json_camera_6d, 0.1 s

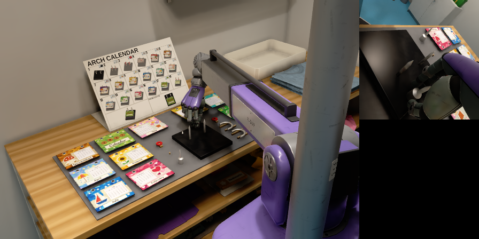R 68 8 1423, 7 86 51, -48 48 -74, 21, tips 15 30 121, 24 66 123, 6 66 123, -9 32 78, -18 32 70. Base. Camera 785, -6 -86 -51
{"arm": {"position": [0.068, 0.008, 1.423], "rotation": [0.877, 0.194, -0.439, -0.475, 0.478, -0.739], "gripper": 0.021, "thumb": [0.015, 0.030, 0.121], "index": [0.024, 0.066, 0.123], "middle": [0.006, 0.066, 0.123], "ring": [-0.009, 0.032, 0.078], "little": [-0.018, 0.032, 0.070]}, "base": [0.000, 0.000, 0.000]}

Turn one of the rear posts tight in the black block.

{"arm": {"position": [0.067, 0.008, 1.423], "rotation": [0.878, 0.190, -0.440, -0.474, 0.477, -0.740], "gripper": 0.020, "thumb": [0.015, 0.030, 0.121], "index": [0.024, 0.065, 0.123], "middle": [0.007, 0.065, 0.123], "ring": [-0.009, 0.031, 0.077], "little": [-0.018, 0.032, 0.070]}, "base": [0.000, 0.000, 0.000]}
